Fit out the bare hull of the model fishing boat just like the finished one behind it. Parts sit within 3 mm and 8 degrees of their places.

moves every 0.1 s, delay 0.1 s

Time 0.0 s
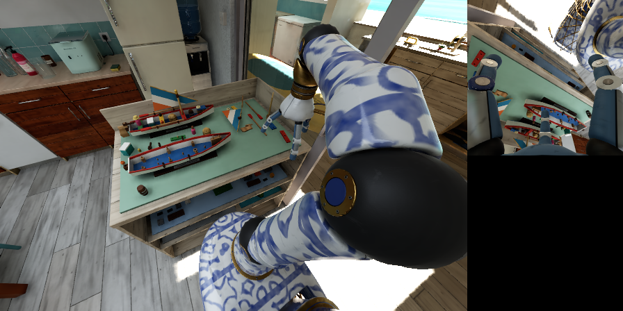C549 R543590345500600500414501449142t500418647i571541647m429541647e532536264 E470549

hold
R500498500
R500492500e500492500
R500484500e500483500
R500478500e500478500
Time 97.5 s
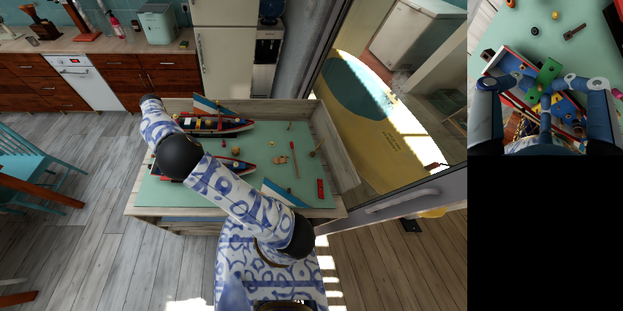C557 R424656355495600499597505525026t500475633i517511631m485510631e472571293 E500557

R481521461500520501500e487503470
R489519475500512501500e490505481
R494515487500505500500i500498500
R499509496
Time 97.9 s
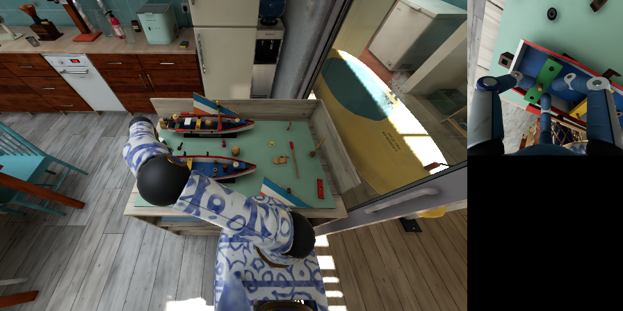C557 R417665340494600501600506499026t500475633i517511631m485510631e467572280 E500557

R500503499499500500500
hold
hold
hold
R500500501502500501500
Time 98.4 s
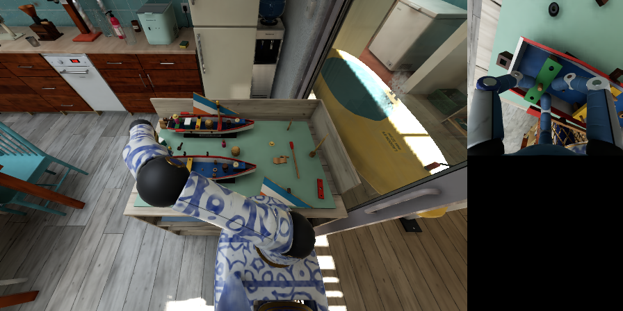C557 R416667340494600500600506499026t500475633i517510631m485510631e466573280 E500557

R501501501504500501500
R501502500504499501500
R500503500
R500504501501500500500
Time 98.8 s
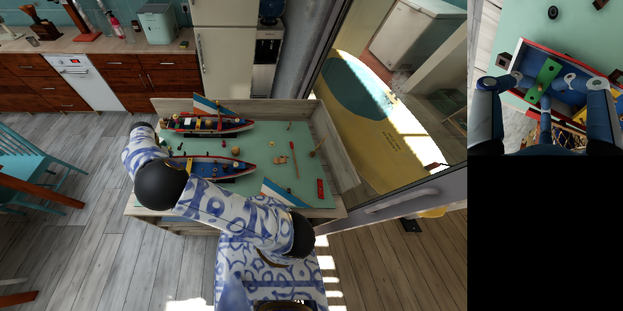C557 R416667340493600504600507500026t500475633i517510631m485510631e466572278 E500557

R500505500
R500505500
R500504500
R500503500
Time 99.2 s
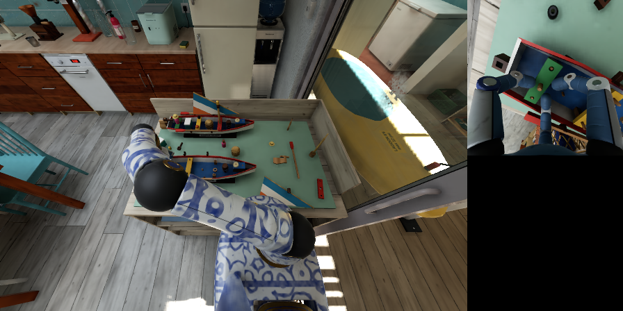C557 R416669340493600505600507500026t500475633i517510631m485510631e466573278 E500557

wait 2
Rt500502499i499499499m500498500
Rt500501500i500499500m500499500
Rt500499500i501500500m499500500
Rt500498500i501501500m499501500
Rt500497500i502501500m498501500
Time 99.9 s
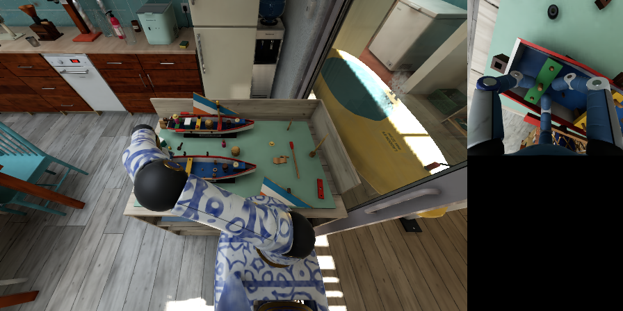C557 R416670340493600505600507500026t500475633i517511631m485511631e465573278 E500557

Rt500497500i504502500m495502500
Ri505503501m493503501
Rt500499500i505502501
Rt500501500m496501501
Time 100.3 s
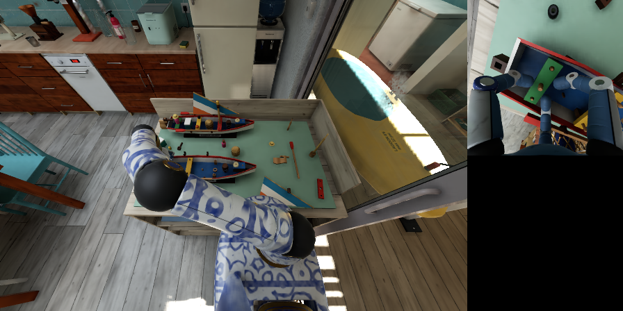C557 R416670340493600505600507500034t500472633i520512632m481512631e465573278 E500557

Rm497500501
Rm498500501
hold
hold
R500490500t500495501i505503501m495503501
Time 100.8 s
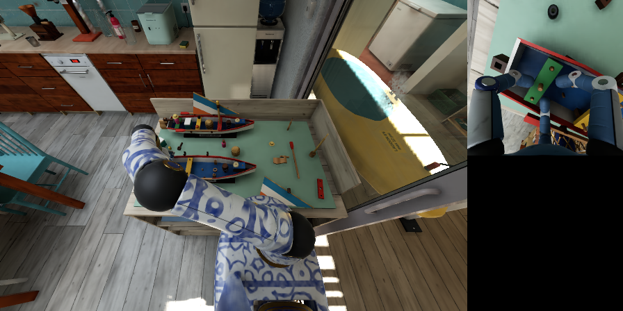C557 R416670340493600505600507500038t500473633i523513632m476513633e465573278 E500557

R502480500t500494502i506504502m494504502
R513472498m495503502
R526470497i503502502
R544476494500501500500t500499501
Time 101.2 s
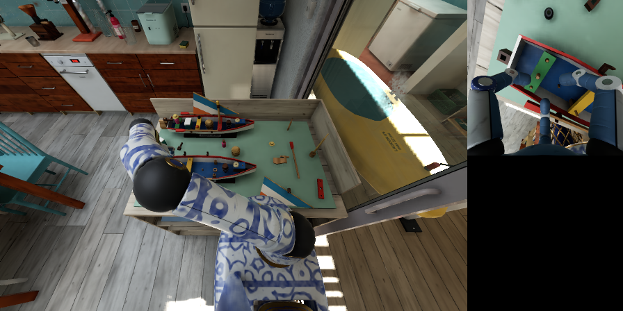C557 R420661340493600505600507500050t500467634i528517634m471517634e468569276 E500557

R560486493499502499500e528465487
R568494491499502499500e530467489
R570498492499502499500e532470493
R571500492499502498500
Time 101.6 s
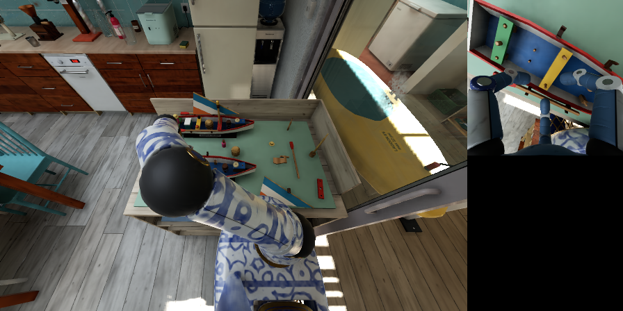C557 R445656337492600505600508497051t500466635i529517635m471517635e480554271 E500557

R571501492499502498500
R571501492499502498500
R571500492499503498500
R571500492499503498500
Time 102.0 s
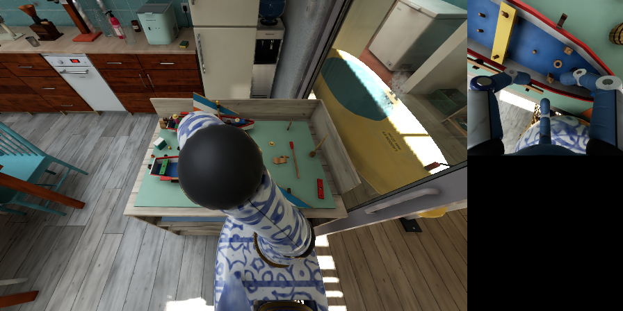C557 R475655334493600504600507494052t500466635i529517635m471517635e496542271 E500557

R571501492499503498500
R571501492499503498500
R571500492499503498500e536490500
R571500492499503497500
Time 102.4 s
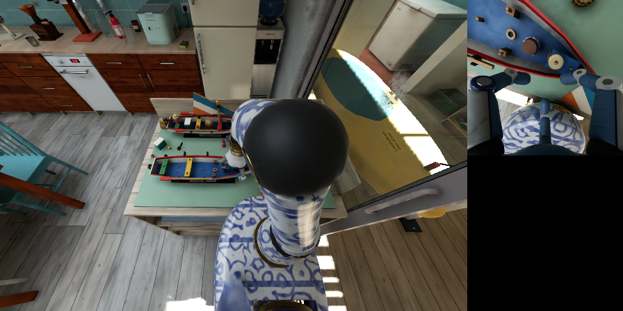C557 R505655330494600503599506490052t500466635i529517635m471517635e514535272 E500557

R571500493499503497500
R571500493
R572501493500503498500
R571500493500503497500
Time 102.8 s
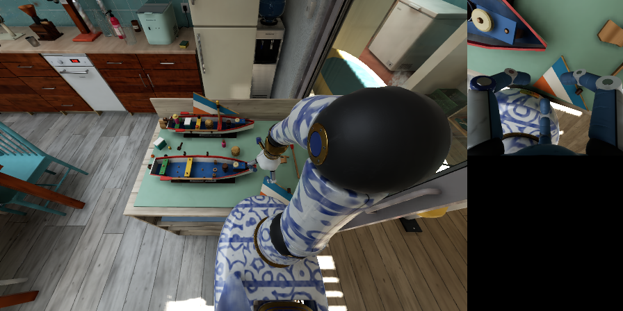C557 R535655327495600502599505487052t500466635i529517635m471517635e530532272 E500557

R571500493500503497500
R571501493500503497500
R572503493499503497500
R572505494
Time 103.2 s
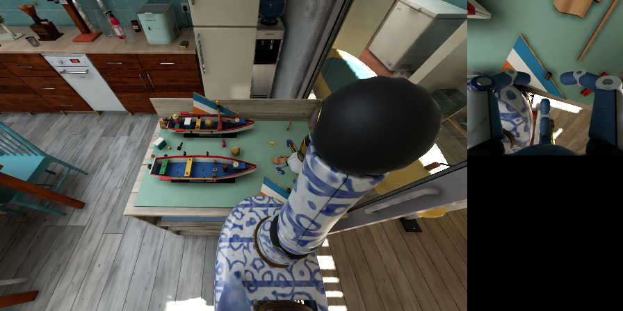C557 R565656324498600502598503482052t500466635i529517635m471517635e533532277 E500557

R572509494500502498500
R570517493500502498500
R565524493500502498500
R552532495
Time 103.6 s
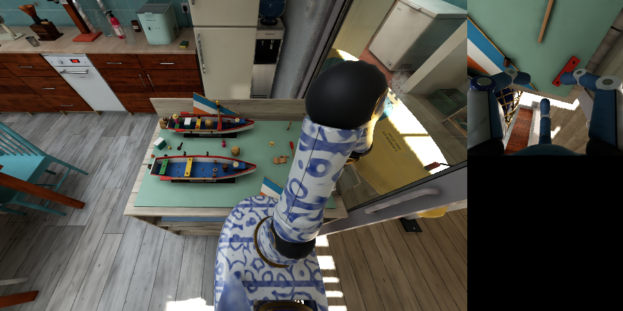C557 R594661321499600501598502479052t500466635i529517635m471517635e539539298 E500557

R536536496
R519531498
R508522499
R502512500
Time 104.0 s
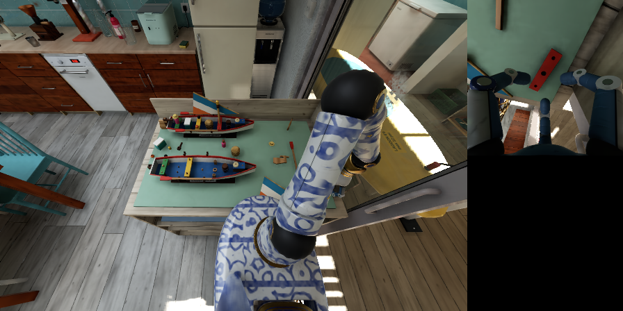C557 R607675319499600501598501479052t500466635i529517635m471517635e554549311 E500557

hold
hold
hold
hold
R500509499499501499500t500501499i499499500m501499500
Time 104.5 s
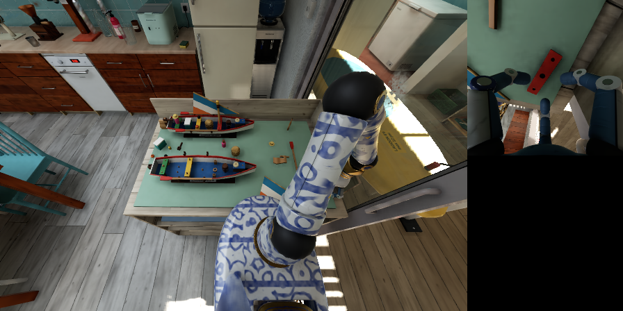C557 R607677319500600501598501479052t500466635i529517635m471517635e556551313 E500557

R501519499t500504498i496497499m504498499
R501522500t500502498i498499498m502499498
R500520500t500501499i499499499m501499499
R499512500t500502500i497498499m503498499
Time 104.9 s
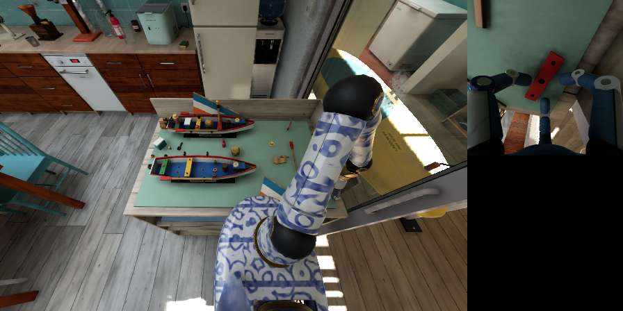C557 R607683319501600500597499478046t500469633i527516634m473516634e559554315 E500557

Rt500500499i500500499m500500499
Rt500499500i499500499m502499498
Rt500499499i501501499m499501499
Rm499501500
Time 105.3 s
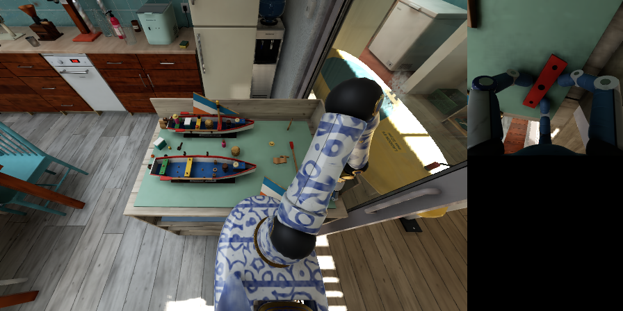C557 R607686319501600500598499478044t500469633i526515633m475514632e561556317 E500557

Ri501500500
R500501500
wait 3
Rt500504500i496498500m504498500
hold
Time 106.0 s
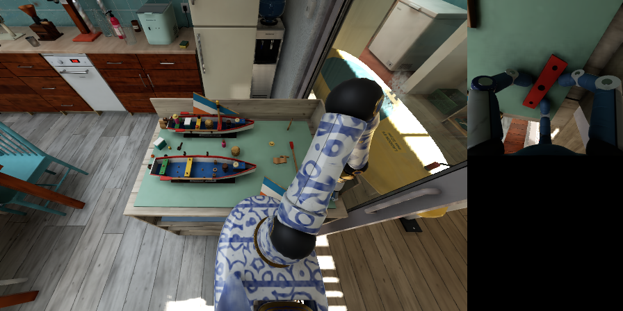C557 R607686319501600500598499478046t500469632i527515633m474515632e561556317 E500557

Ri496498500m504498500
Rt500505500i496497500m504498500
Ri496497500m504498500
Rt500504500i496497500m504497500
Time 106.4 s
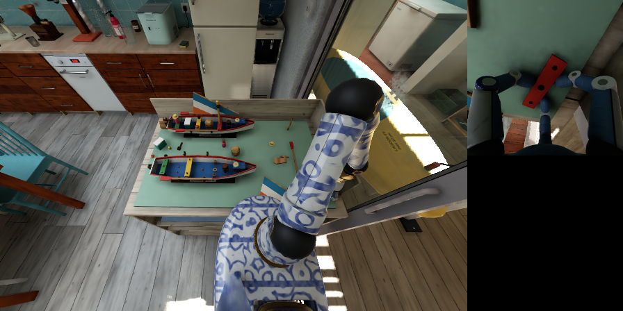C557 R607686319501600500598499478036t500473632i523513633m478513632e561556317 E500557

Rt500498500i500500499m504497500
Ri501500500m504497500
R500501500m504497500
Rt500501500i500499500m500499500
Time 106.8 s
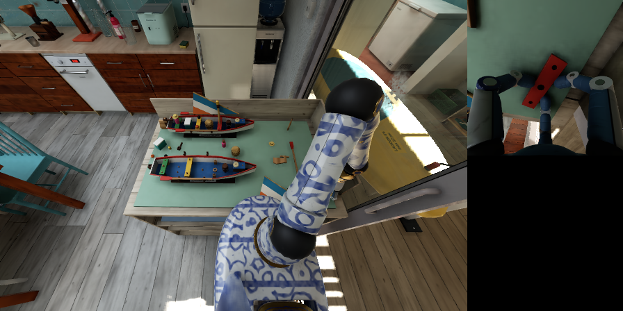C557 R607686319501600500598499478032t500473633i521512632m482512633e561556317 E500557

R500501500t500504499i497498499m502498499
Ri496498498m502498498
Rt500504498i496498498m503497498
Rt500504499
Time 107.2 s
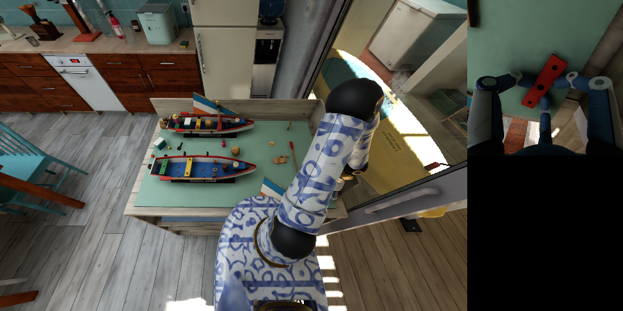C557 R607686319501600500598500478030t500474632i519512632m483511632e561556317 E500557

hold
Ri499498500
hold
R499495500
R498487500
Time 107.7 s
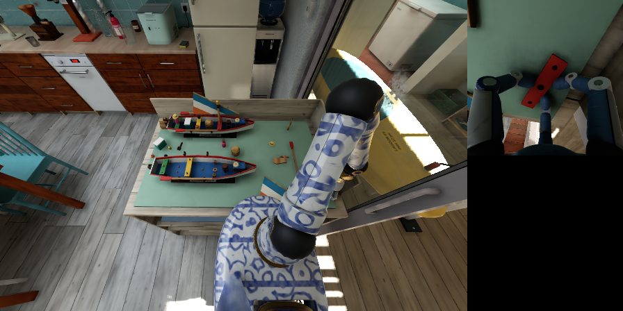C557 R607686319500600500598500478028t500475632i518511632m484511632e561556317 E500557

R490477502
R476467504
R459465507499499500500
R446469509499497500500i500497499m501497499
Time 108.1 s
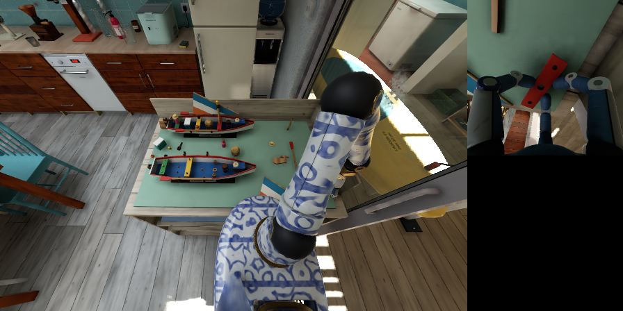C557 R602677320501600501598499478028t500475633i518512632m484511632e553549312 E500557

R438477510499497501500
R434483510500497501500
R433487510500496501500e463486467
R433489510499496501500e468490469
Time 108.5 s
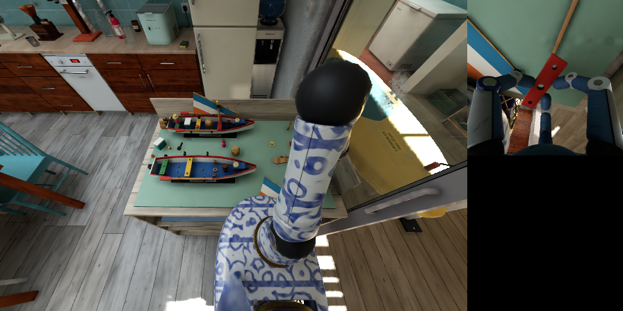C557 R577666324501600501598499482028t500475633i518511632m484511632e534539298 E500557

R433490511499496501500e475492469
R433490511499495501500e480494471
R433490510500495501500e483496475
R433490511500495501500
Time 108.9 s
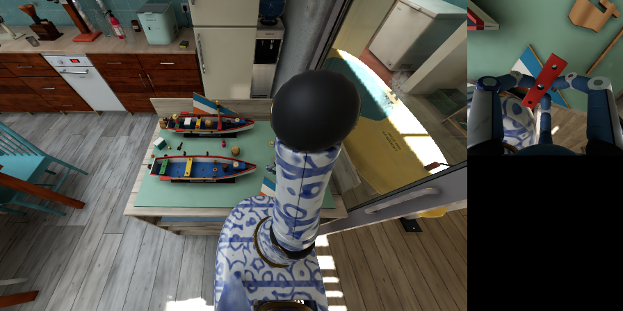C557 R549662328501600500599499488028t500475633i518511632m484511632e522536285 E500557

R433490511500496501500t500504498m500496500
R433489511500496501500
R433490511500496501500
R433491512500496501500
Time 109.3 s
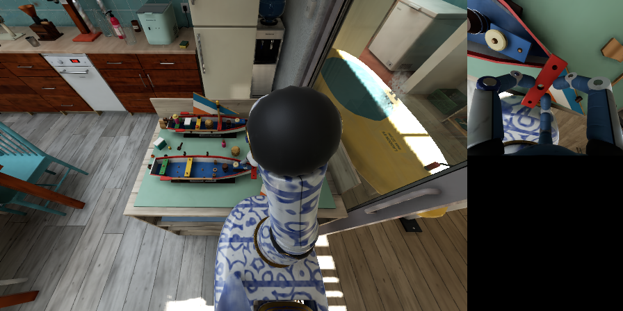C557 R520658333501600501600499494028t500475633i518511632m484511632e514536277 E500557

R433495512500496501500
R434501511500496502500
R441510510500497502500e463519504
R453519509500498501500
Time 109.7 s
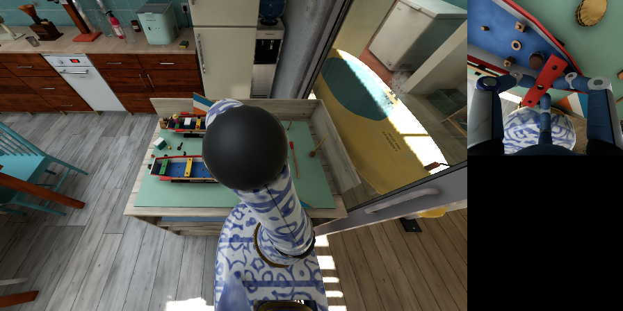C557 R492656337501600501600499500028t500475633i518511632m484510633e501540276 E500557

R469524506
R485522504
R496516502
hold
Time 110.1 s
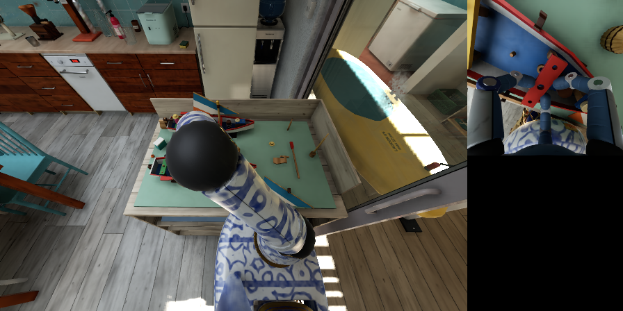C557 R478665340501600500600499502028t500475633i518511632m484510633e488548279 E500557

hold
hold
hold
hold
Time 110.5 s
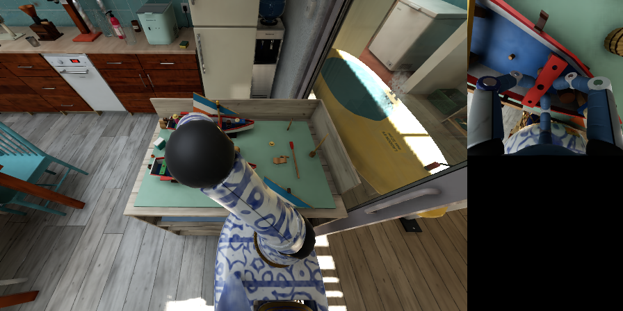C557 R478667340500600500600500502028t500475633i518511632m484510633e488549280 E500557

R500500501
R500501502500499501500
R500503502
R500505501
R500505500
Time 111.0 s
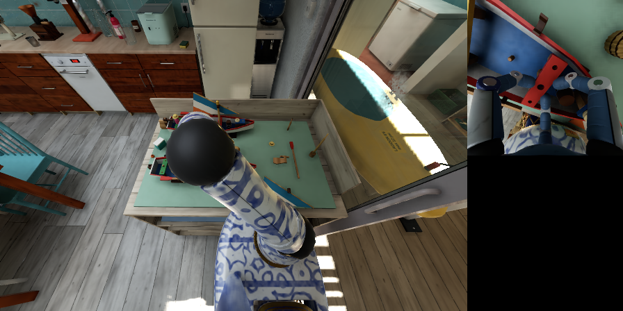C557 R478668340500600500600500503028t500475633i518511632m484510633e488549281 E500557

R500505500
R500506500
R500506500
R500505500i501497500m501496498
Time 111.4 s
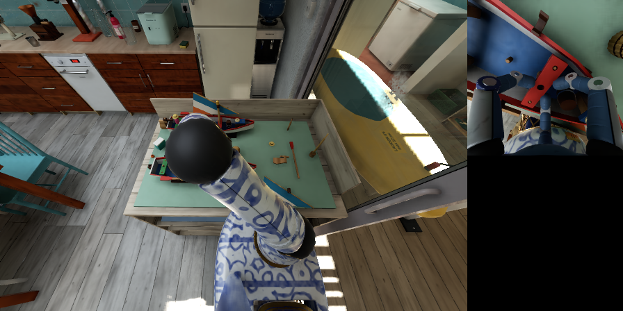C557 R478670340500600500600500503028t500475632i518511632m484510633e487550282 E500557

hold
R500500500
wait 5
Rm501497499
Rt500502499i500499500m500499499
Rt500499500i501500500m499500500
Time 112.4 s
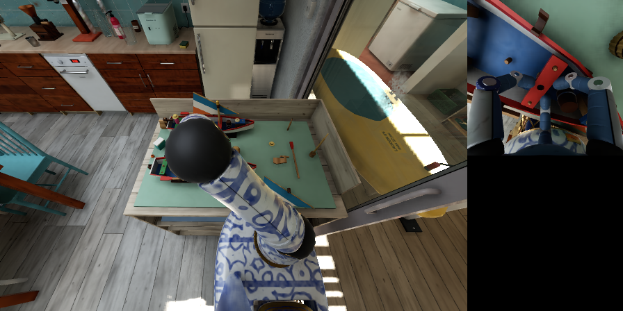C557 R478671340500600501600500503028t500475632i518511632m484510632e487551282 E500557

Ri501501500
Rt500498500i502501500m498501500
Rt500498500i503501500m497501500
Rt500497500i503501500m496502500
Ri503501500
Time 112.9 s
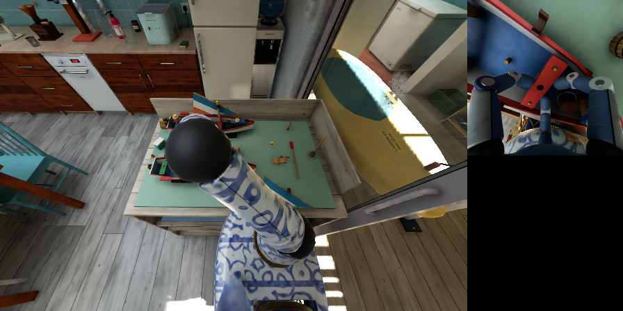C557 R478671340500600500600500503032t500472633i520513632m482511632e487551282 E500557

Rt500500499m497502500
Rt500501500m497502500
Rt500502500i501500500m497501500
hold
